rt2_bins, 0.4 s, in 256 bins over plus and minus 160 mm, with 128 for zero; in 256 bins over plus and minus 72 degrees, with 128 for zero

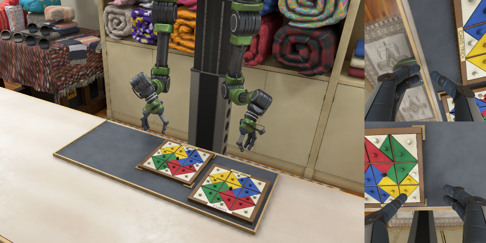R 479 -40 1038, 1 0 -100, 6 -100 0, 72, tips 0 -45 146, 12 44 147, -12 44 147. L 351 371 997, 0 0 -100, 93 -36 0, 20, tips 0 19 145, 12 -18 146, -12 -18 146. Base. Camera 1616 678 1809, -79 -40 -48, -46 89 3

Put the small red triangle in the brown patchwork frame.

0 124 111 132 128 127 120 108 128 128 128 128 128 128 128 128 128 128 128 128 128 128 128 214 128 128 128 128 128 128 128 128 128 128 128 128
